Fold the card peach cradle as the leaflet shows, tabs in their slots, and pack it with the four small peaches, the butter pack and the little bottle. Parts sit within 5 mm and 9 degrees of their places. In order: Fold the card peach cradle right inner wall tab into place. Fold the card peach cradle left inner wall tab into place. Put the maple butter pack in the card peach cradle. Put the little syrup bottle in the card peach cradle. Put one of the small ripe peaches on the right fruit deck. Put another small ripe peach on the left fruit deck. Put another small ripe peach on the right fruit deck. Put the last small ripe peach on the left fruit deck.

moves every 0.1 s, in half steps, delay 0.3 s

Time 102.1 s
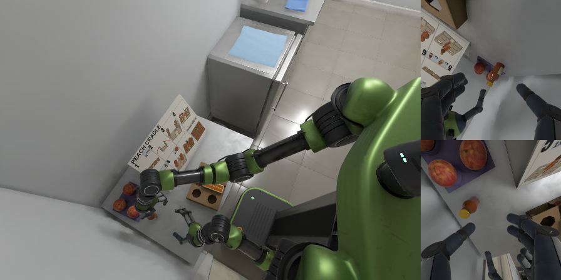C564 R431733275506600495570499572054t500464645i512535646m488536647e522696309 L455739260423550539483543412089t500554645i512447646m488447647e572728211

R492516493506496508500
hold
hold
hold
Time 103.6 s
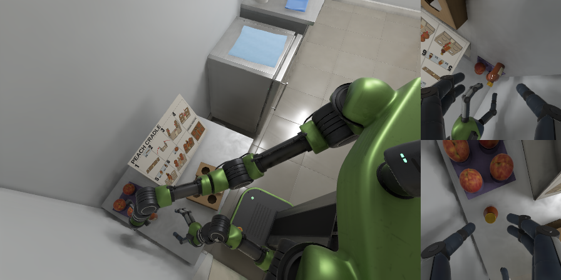C564 R421735267489599509564500577054t500464645i512535646m488536647e520690302 L455739260423550540483544412089t500554645i512447646m488447647e572728211

R501518502t500495500i500505500m500505500
R499538503
R497556504i500504500m500504500
R495564504
R495562504
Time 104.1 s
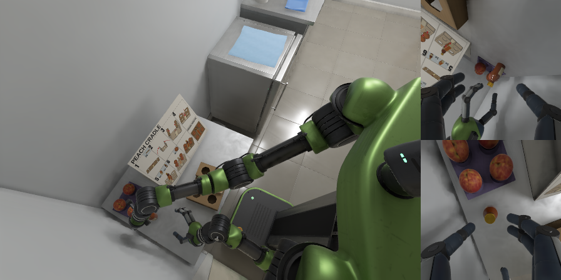C564 R421736267489599509564500577056t500463645i512536646m488536647e520690302 L455739260423550540483543412089t500554645i512447646m488447647e572728211

R498554505
R500534504
R502518504
hold
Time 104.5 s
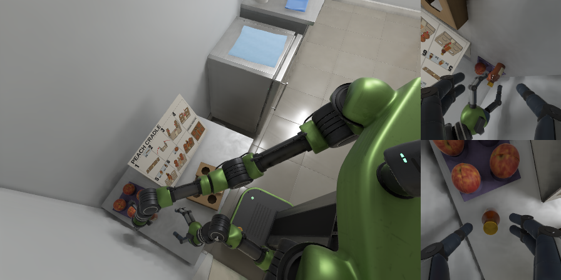C564 R420744267489599509564499577063t500460645i512540646m488540646e520690302 L455739260423550540483543412089t500554645i512447646m488447647e572728211

hold
hold
Rt500504500i500496500m500496500
R503500501t500512500i500488500m500488500
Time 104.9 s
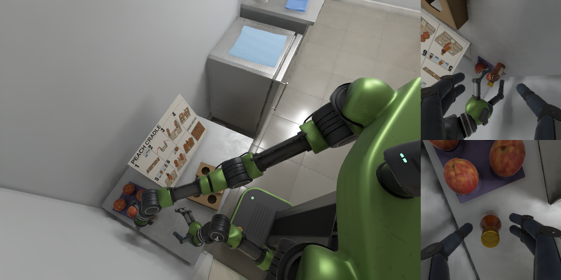C564 R419750268489599509564500577063t500460645i512540646m488540646e519689302 L455739260423550540483543412089t500554645i512447646m488447647e572728211

R503502501t500512500i500488500m500488500
Rt500512500i500488500m500488500
R504502500t500511500i500488500m500488500
Rt500501500i500498500m500498500
Rt500505499i500496499m500496499
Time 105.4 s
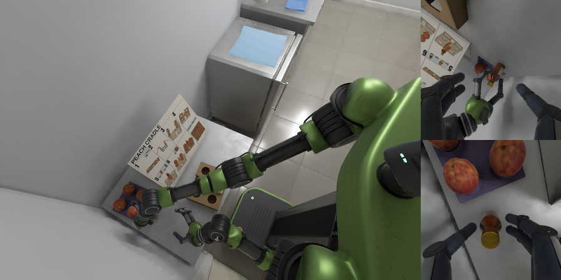C564 R419750268489599509564500577049t500467645i512533647m488533647e519689302 L455739260423550540483543412089t500554645i512447646m488447647e572728211

R503498501t500511496i500492497m500492497
Rt500515495i500489497m500489497
R503492501
R503480501i500488497m500489497
R504466500t500513496
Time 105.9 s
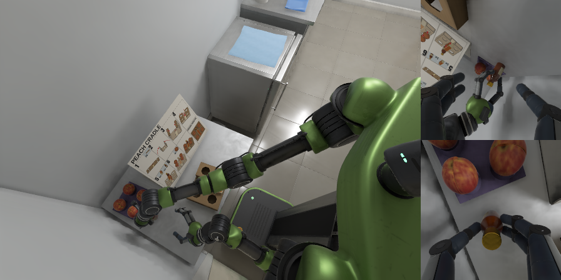C564 R420751268489599509564500577030t500476645i512524646m488524646e519689302 L455739260423550540483543412089t500554645i512447646m488447647e572728211

R509442505
R520424513500498500500
R545424533500494500500
R574436555500488500500
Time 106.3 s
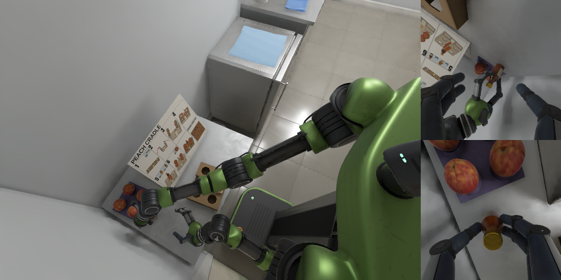C564 R419749268489599509564500577029t500477644i512524646m488523646e519690302 L455739260423550540483544412089t500554645i512447646m488447647e572728211

R599456574500484500500
R610470584499482498500
R616482586499482498500
R617488588501480497500
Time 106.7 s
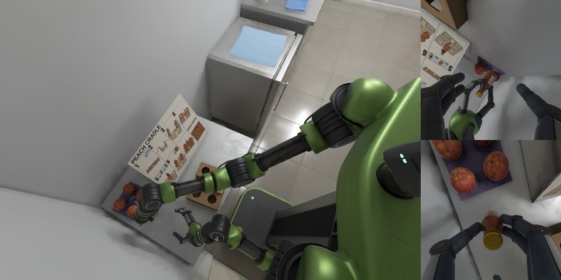C564 R425738272489599509561500579029t500477644i512523646m488523646e524697305 L455739260423550540483544412089t500554645i512447646m488447647e572728211

R616490586501480497500
R617490588502480499500
R617490588502482499500
R617492588501482497500
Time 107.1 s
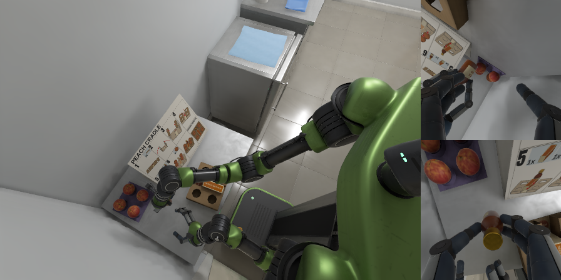C564 R442734285487599507553501585029t500477644i512523646m488523646e537712313 L455739260423550540483544412089t500554645i512447646m488447647e572728211

R615496584501482497500
R608504579501482497500
R581518560499486498500
R553532539
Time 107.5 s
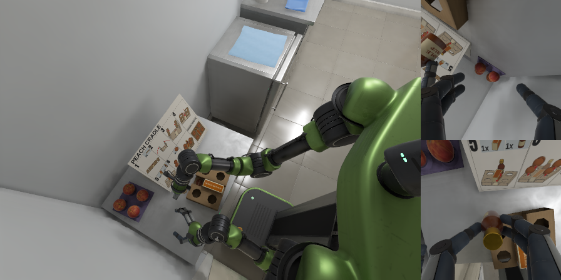C564 R458733297486599506545501589029t500477644i512523646m488523646e549721320 L455739260423550540483544412089t500554645i512447646m488447647e572728211

R525530519
R512520507502498499500
hold
hold
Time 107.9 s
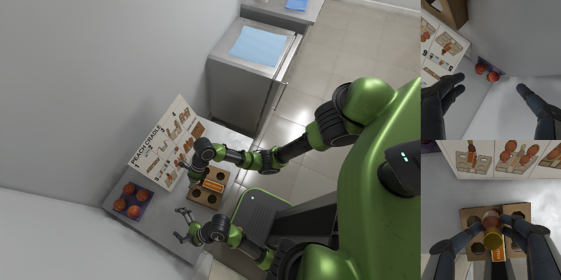C564 R474735310486599505536501593029t500477644i512523646m488523646e560727325 L455739260423550540483543412089t500554645i512447646m488447647e572728211

hold
hold
hold
hold
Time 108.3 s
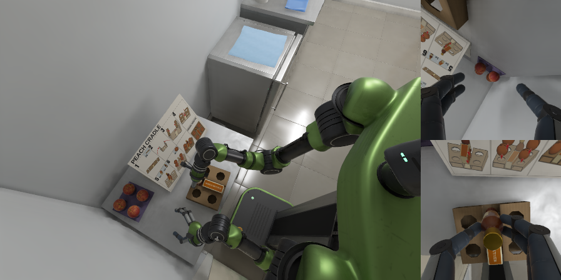C564 R475737311487599505536500593029t500477644i512523646m488523646e562727325 L455739260423550540483543412089t500554645i512447646m488447647e572728211

R502500499
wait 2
R501518497
R501538497
R501556497
R502560499
R502550499
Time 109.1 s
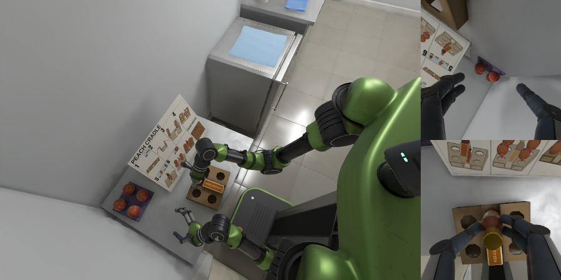C564 R475738310487599505536500593029t500477644i512523646m488523646e563727325 L455739260423550540483543412089t500554645i512447646m488447647e572728211

R503538501
R503522501
hold
hold
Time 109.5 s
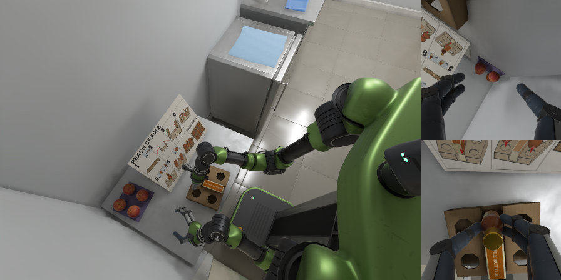C564 R475747310487599505536500593029t500477644i512523646m488523646e567729325 L455739260423550540483543412089t500554645i512447646m488447647e572728211

hold
Rt500510498i500491498m500492498 L477500516487512497500t500495500i500505500m500504500
Rt500503499i500497499m500497499 L448498535475524494500m500505500
Rt500499500i500501500m500501500 L416496550460540491500t500495500i500505500
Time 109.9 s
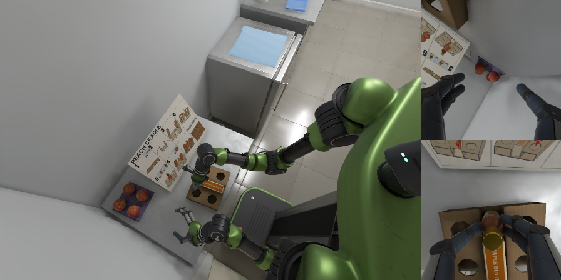C564 R475750310487599505536500593029t500477644i512523646m488523646e568729325 L455739260423550540483543412089t500554645i512447646m488447647e572728211

Rt500498500i500502500m500502500 L396492560451550486500t500497500m500502500
Rt500497500i500503500m500504500 L392492557445558483500t500492500i500506500m500505500
Rt500497500i500504500m500505500 L397492553443562479500t500499500i500501500m500501500
Rt500491500i500508500m500508500 L408492548446564475500t500502500
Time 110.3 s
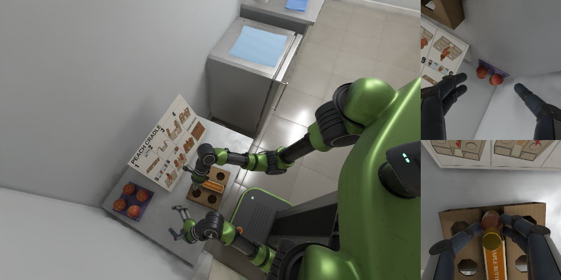C564 R475750310487599505536500593030t500476645i512524646m488524646e568729325 L450739263427554541477537410082t500550645i512451646m488451647e563731217

R504496498i500507500 L414492547448566476500m500499500
R504482498 L412490548453570476500t500502500
R504462498m500502500 L407486550456574479500
R506430499 L398484555461576484500
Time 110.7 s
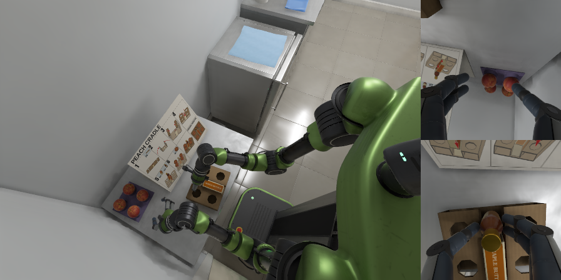C564 R475750310487599505536500593041t500471645i512529646m488529646e568729325 L431739274450576542447512416075t500546645i512454646m488454647e538733231

R506400499i500501500 L396484556465572488500
R508378503 L416500548474556493500
R506368508499502503500 L446518535485536496500
R498368528501508506500 L475522521
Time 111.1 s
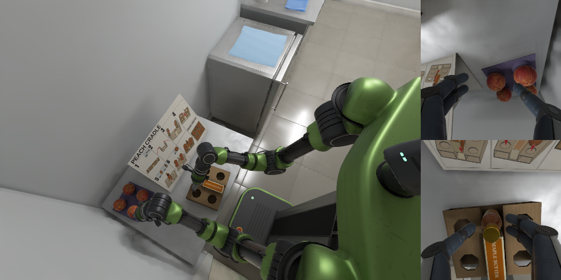C564 R475747310487599505536500593051t500465645i512533646m488533646e566729325 L419739281474589537422503438077t500548645i512454646m488453647e514727241

R487376551501512511500
R475392577502518517500
R465410597503522519500
R460424609503524521500
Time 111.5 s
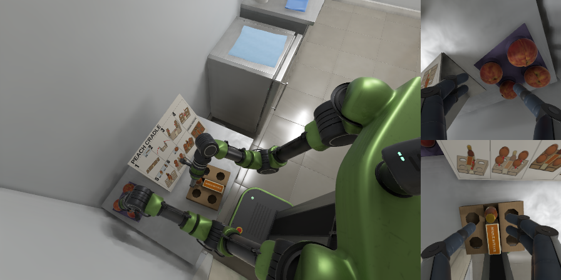C564 R476726311485599505537501593051t500465645i512534646m488533646e557725325 L405740288490595529407501464078t500548645i512454646m488453647e501720247

R458430614503524521500
R456432615503524521500
R459432616503522521500
R458430614505522520500
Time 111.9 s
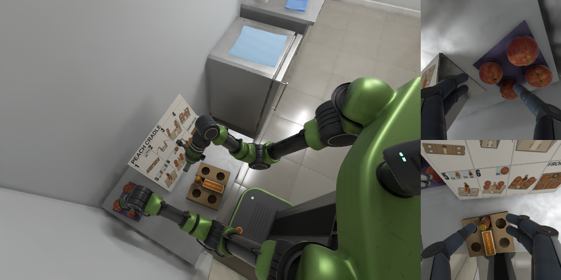C564 R471711323478597508545503589051t500465645i512534646m488533646e549721330 L405741288489595529406500465078t500548645i512454646m488453647e501720247

R461434611505522520500
R466444595503518516500
R475456572503514514500
R484472546
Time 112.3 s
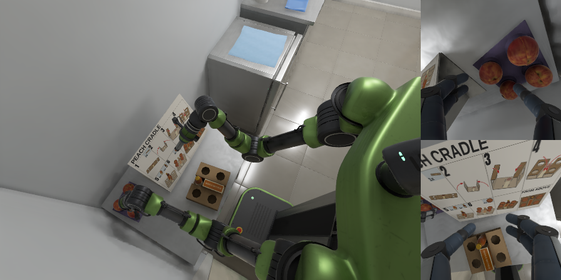C564 R463700341468594512556508583051t500465645i512534646m488533646e542716339 L405741289489595529406500465078t500548645i512454646m488453647e501720247

R494484523
hold
hold
hold
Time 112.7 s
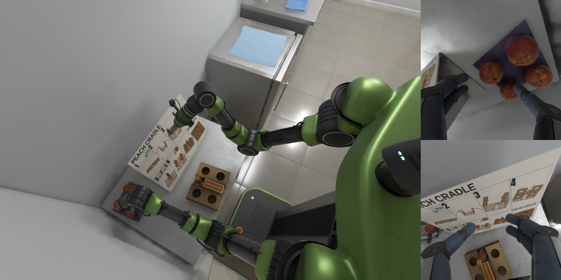C564 R457691357461591517563512577051t500465645i512534646m488533646e539712345 L405741289489595529406500465078t500548645i512454646m488453647e501720247

hold
L503498501
L502508504
L499526507
L499544512
L496556515
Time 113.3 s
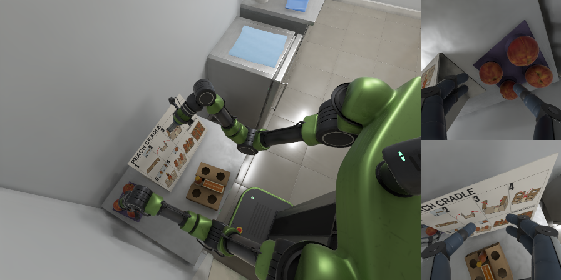C564 R456690358461590518563512577051t500465645i512534646m488533646e538712345 L405741289489595529406500465078t500548645i512454646m488453647e501720247

L495560518
L495556518
L497544513
hold
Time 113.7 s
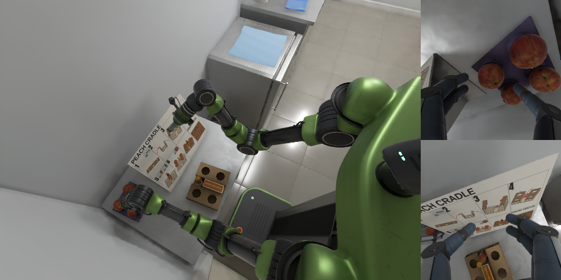C564 R456690358461590518563512577051t500465645i512534646m488533646e538712345 L405747290489595529406500465078t500548645i512454646m488453647e502721247

hold
L503502501
hold
hold
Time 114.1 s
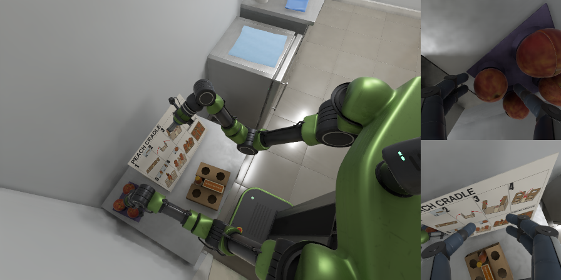C564 R456691358461590518563512577051t500465645i512534646m488533646e538712345 L404755293489595529406500465078t500548645i512454646m488453647e503721247

hold
hold
hold
L501496497
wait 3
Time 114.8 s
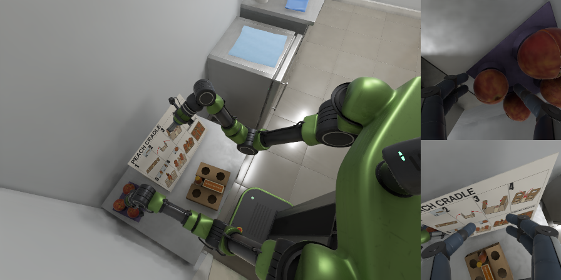C564 R456690358461590518563512577051t500465645i512534646m488533646e538712345 L404755293489595529406500465078t500548645i512454646m488453647e503721247

L502500499t500496500i500505500m500504500
Lt500488500i500512500m500512500
L503502501t500488500i500512500
Lt500488500i500512500m500512500
Lt500498500i500502500m500502500
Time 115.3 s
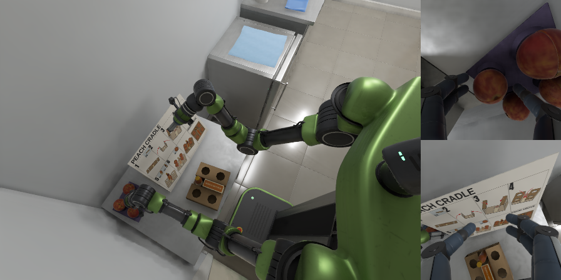C564 R456690358461590518563512577051t500465645i512534646m488533646e538712345 L403755292489595529406500465073t500546645i512456646m488455647e503721247

Lt500495499i500504499m500504499
L502496499t500492498i500506499m500505499
L502492499m500506499
L502480499t500491499i500508499m500507499
L502466499
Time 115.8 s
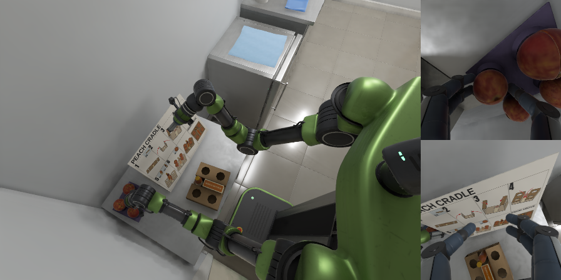C564 R456690358461590518563512577051t500465645i512534646m488533646e538712345 L404755293489595529406500465054t500536646i512465647m488465647e503721247

L504440500
L512416501500502500500
L532398502500506500500
L559392502500510500500
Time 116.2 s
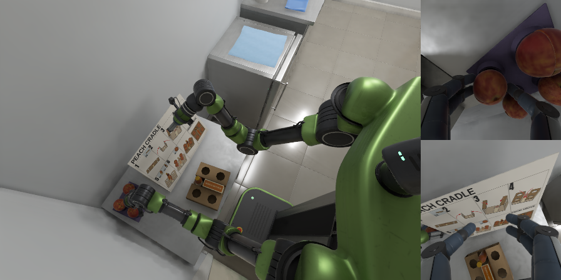C564 R456691358461590518563512577051t500465645i512534646m488533646e538712345 L403753292489595529406500465050t500534645i512467646m488467646e503721247

L592406506498514501500
L616426510497518499500
L631446518497520499500
L638460528499522498500
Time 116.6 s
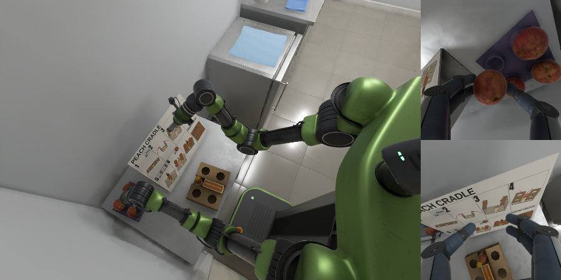C564 R456691358461590518563512577051t500465645i512534646m488533646e538712345 L406741293489595529406500466049t500533645i512467646m488467646e502720248

L638472541499524498500
L637478551499524498500
L635486561499522498500
L633492566501522497500
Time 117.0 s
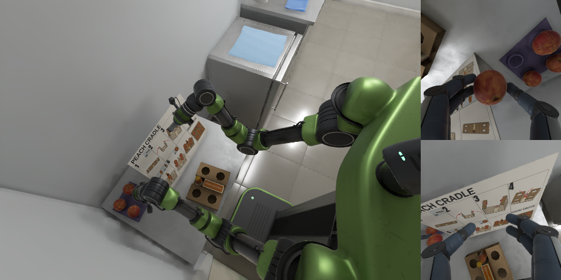C564 R457690358461590518563512577051t500465645i512534646m488533646e538712345 L427729296492595529403499477049t500533645i512467646m488467646e510724248

L632500569501522497500
L632506569501522497500
L632514569502522499500
L630522565502522499500
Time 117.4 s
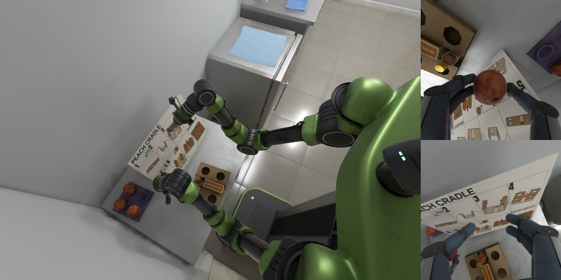C564 R456690358461590518563512577051t500465645i512534646m488533646e538712345 L448726305496595530401499489049t500533645i512467646m488467646e520728248

L623536560502522499500
R502498499 L611548553502518499500
L580556536502514499500
L548556521
